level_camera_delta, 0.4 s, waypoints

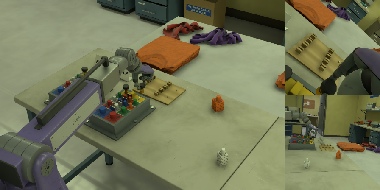R -32 987 1473, 1 100 1, 62 -1 78, 8, tips 15 27 122, 15 67 123, 7 33 70, -8 28 65, -17 31 57. Base. Camera 1115, -2 58 82, 100 3 0

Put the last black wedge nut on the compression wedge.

R487513490499500501492t500509497i501490498m500500501r500500499l501500501 B500500500
